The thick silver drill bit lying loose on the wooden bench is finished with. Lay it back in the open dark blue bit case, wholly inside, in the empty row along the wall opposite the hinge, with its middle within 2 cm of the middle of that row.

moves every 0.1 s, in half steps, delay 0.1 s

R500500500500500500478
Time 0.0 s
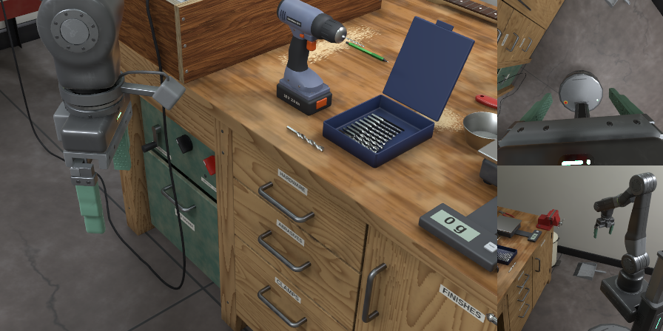C536 R454636412500600500489500401110e387515429

R503502511500498500500
R511504526500494500460
R522510550500486500460
R531516569500478500460
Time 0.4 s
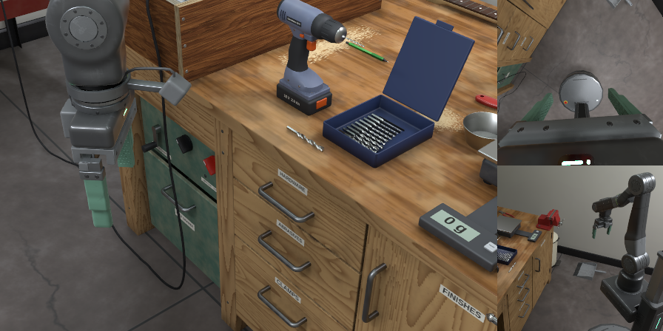C536 R455637416500600500492500400095e388515429

R539522587500470500460
R546526601501462499463
R550528608501456499500
R552530610500452500500
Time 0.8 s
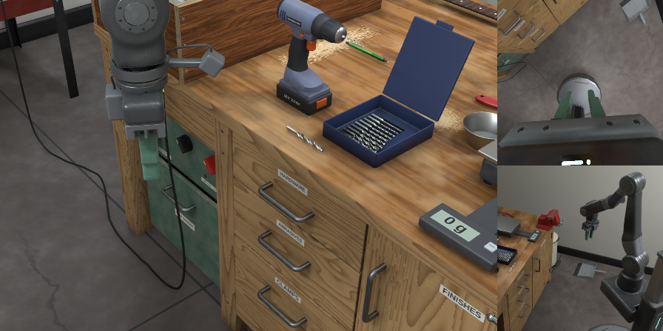C536 R465642436500600499517499402030e397517436

R552532610501448501500
R549534610503446500500
R549536610501444499500
R550536608501440499500
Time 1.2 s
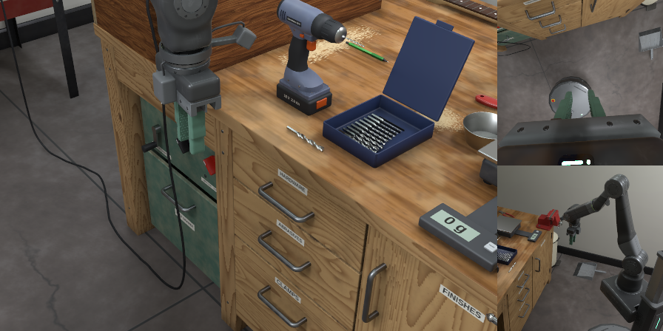C536 R476649461500600499554500416030e410524448

R549536607503438500500
R549538607503436500500
R550540605501436499500
R548542604501434499500
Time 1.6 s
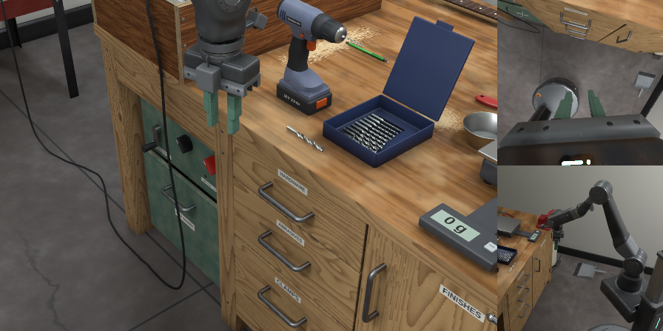C536 R487658485500600500586500450030e422534462

R548542604501434499500
R548544604501434499500
R548546604501434499500
R547548603500434500500
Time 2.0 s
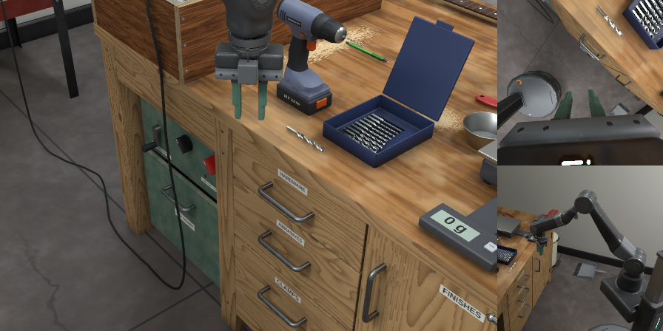C536 R498668508500600499600500498030e431548477

R547550600501434501500
R547554600503436500500
R547556597501442499500
R545560596501450499500
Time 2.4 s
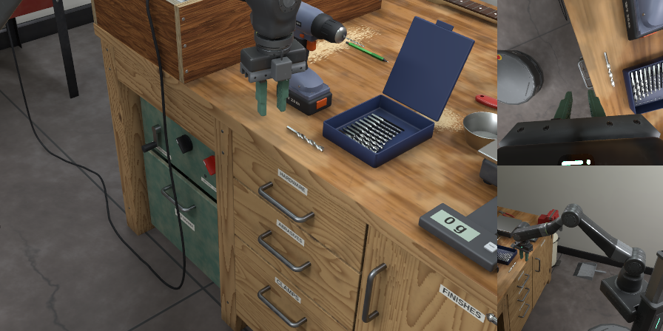C536 R508680531499600499589501545030e439569491

R539560585501466499500
R533554568501484499500
R523542546
R514532529
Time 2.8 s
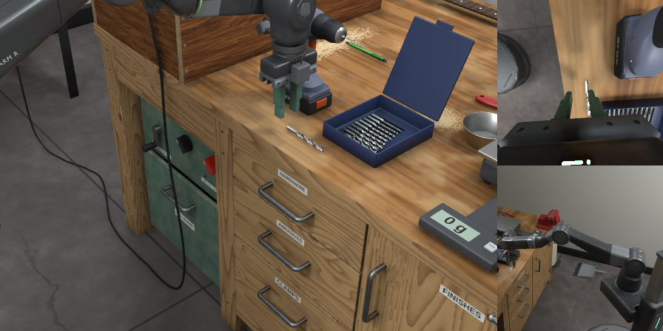C536 R516692548499600499578501563030e443597501

R506518517
R502508507
hold
hold
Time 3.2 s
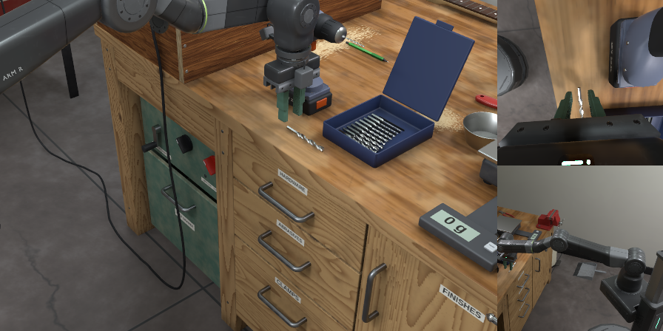C536 R518696552500600499578501563030e444608503

hold
R500498497
R500500497
R498508496
R496516496
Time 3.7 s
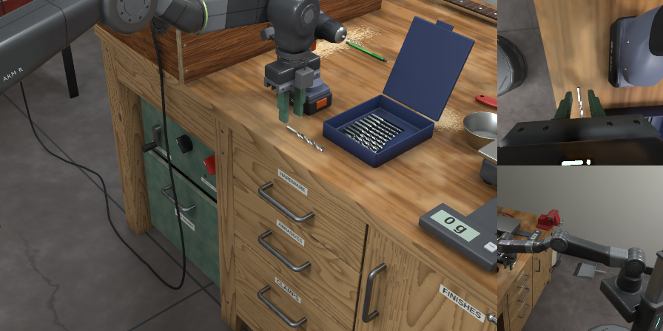C536 R518697552500600500578500563030e444609503

R496522496
R496526496
R497522497
R499514499
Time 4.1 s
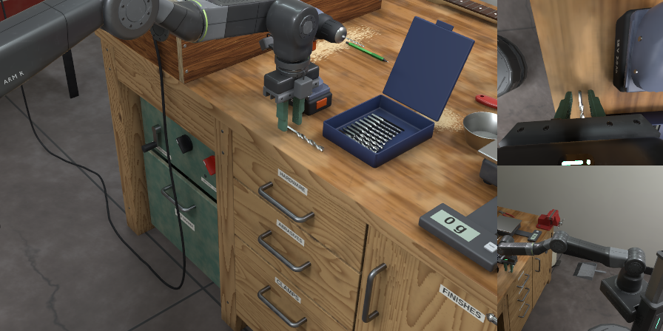C536 R518702551500600499578501563030e444611503

R499506499
hold
R497500497
R497498497500500500470
hold
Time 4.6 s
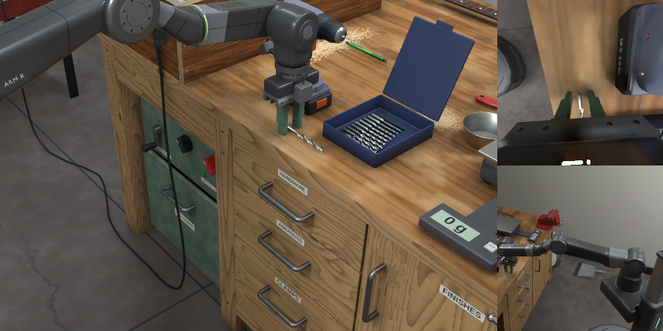C536 R518704551500600500578500563030e445613504

R499498499
hold
hold
hold
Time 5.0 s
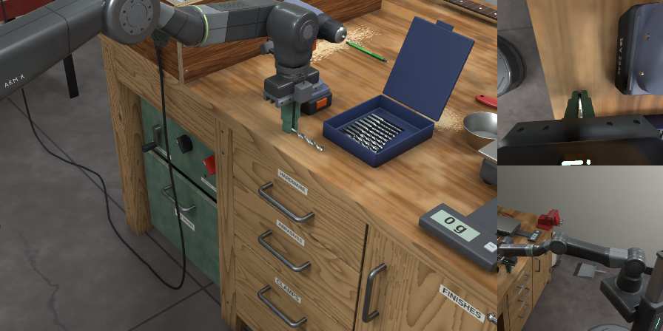C536 R518704551500600499578501563006e445614504

hold
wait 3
R496498496
R496496496
hold
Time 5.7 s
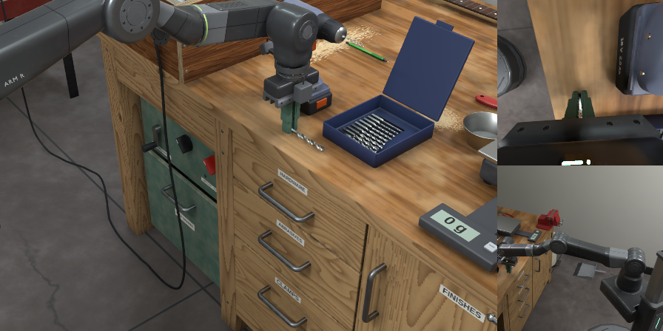C536 R518704551500600499578500563006e445613503

hold
R500484497
R501472496501500499500
R511460494504502496500
R522456491508504491500
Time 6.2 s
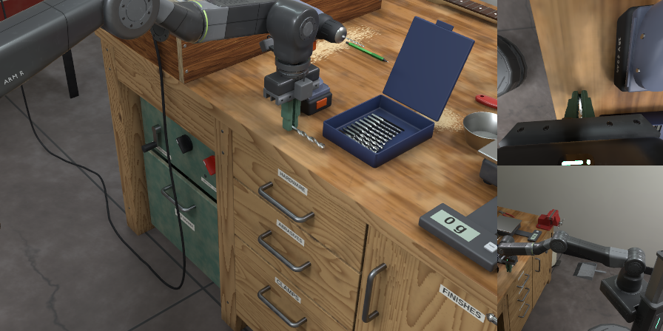C536 R518701551500600500578500563006e445610503

R540458485512508484500
R553466481513510480500
R560478479513510480500
R562486483512508481500
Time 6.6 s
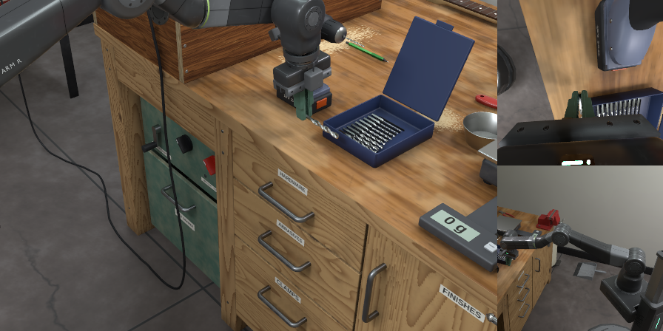C536 R526693548511599508581487558006e446600499

R556494486511506485500
R545498490507504490500
R529502492
R518500495
